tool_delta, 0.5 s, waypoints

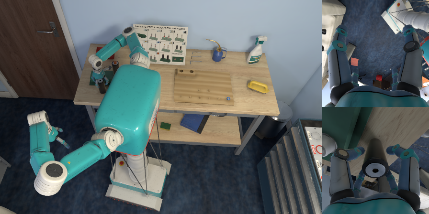R -389 1448 1195, 0 100 -1, -25 -1 -97, 63, tips 0 -38 123, 38 0 123, 0 38 123, -38 0 123. L -488 1160 570, -1 100 -1, 25 1 97, 126, tips 0 73 123, 73 0 123, 0 -73 123, -73 0 123. Base. Camera 1552, 2 83 56, 100 -3 0

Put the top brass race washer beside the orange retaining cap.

R493490413500500500501t500500500i500500500m500501500r500500500 L500500500 B500500500
